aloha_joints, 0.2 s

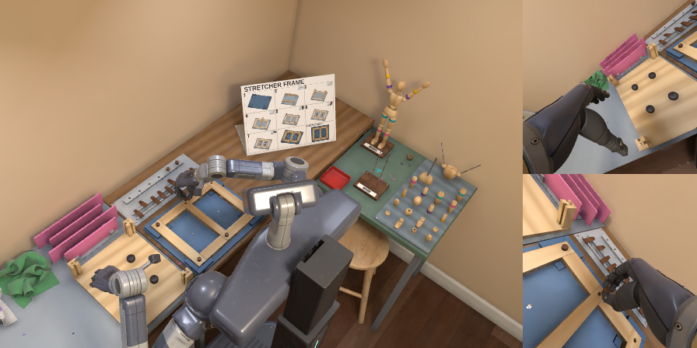R joints 46 68 -80 100 52 -70 29, 535 -134 61, 1 0 -100, 93 37 1, 6, tips 15 37 124, 24 58 125, 6 57 125, -10 42 57, -22 42 52. L joints -99 -66 140 129 76 -112 27, 348 321 203, 0 0 -100, -100 0 0, 96, tips 15 12 123, 21 -106 124, 4 -106 125, -13 -107 122, -28 -104 102. Torso joints 501. Base. Camera -335 659 1571, 37 -54 -76, -76 -64 9
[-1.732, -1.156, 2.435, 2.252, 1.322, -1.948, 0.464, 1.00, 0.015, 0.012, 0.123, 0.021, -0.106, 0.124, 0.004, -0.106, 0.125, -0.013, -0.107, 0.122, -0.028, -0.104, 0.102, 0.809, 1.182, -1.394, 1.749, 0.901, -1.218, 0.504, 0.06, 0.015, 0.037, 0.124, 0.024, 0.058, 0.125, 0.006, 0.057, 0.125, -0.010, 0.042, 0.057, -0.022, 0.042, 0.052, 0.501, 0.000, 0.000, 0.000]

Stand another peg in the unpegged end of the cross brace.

[-1.732, -1.156, 2.436, 2.253, 1.323, -1.948, 0.465, 1.00, 0.015, 0.012, 0.123, 0.021, -0.106, 0.124, 0.004, -0.106, 0.125, -0.013, -0.107, 0.122, -0.028, -0.104, 0.102, 0.808, 1.183, -1.393, 1.746, 0.906, -1.219, 0.500, 0.00, 0.015, 0.047, 0.121, 0.023, 0.052, 0.123, 0.006, 0.053, 0.123, -0.011, 0.042, 0.056, -0.022, 0.042, 0.051, 0.501, 0.000, 0.000, 0.000]
